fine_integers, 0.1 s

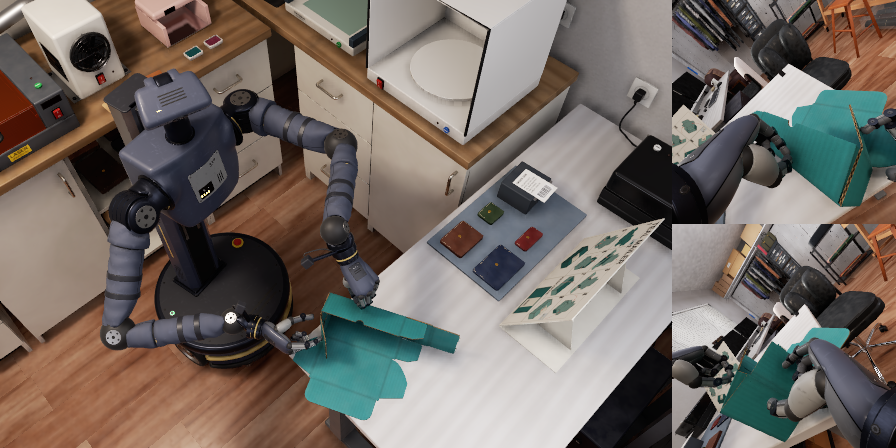R 598 -157 882, 56 83 -2, 83 -56 -2, 34, tips 15 13 124, 15 80 126, 6 44 74, -10 40 66, -21 39 60. L 670 -51 945, 8 -2 -100, -95 32 -8, 0, tips 16 -42 119, 18 -54 120, 6 -43 70, -10 -40 63, -21 -39 57. Base. Camera 1077 -697 2418, -34 46 -82, 82 57 -1
59752,-15718,88200,-16577,-8642,-16035,3368,1520,1303,12441,1523,7979,12559,600,4362,7439,-1018,4012,6639,-2112,3922,5990,67029,-5062,94483,-18047,25061,-934,0,1627,-4171,11938,1779,-5353,12024,637,-4341,7036,-962,-4002,6251,-2089,-3924,5661,0,0,0

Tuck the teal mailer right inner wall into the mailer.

61068,-14405,88178,-16180,-9143,-15488,3413,1525,1288,12504,1516,7985,12563,598,4363,7448,-1028,4013,6642,-2077,3924,5998,67018,-5111,94139,-18073,25081,-952,1820,1508,-2249,12451,1423,-7563,12579,638,-4291,7281,-962,-4051,6496,-2085,-3925,5853,-2,-2,-1
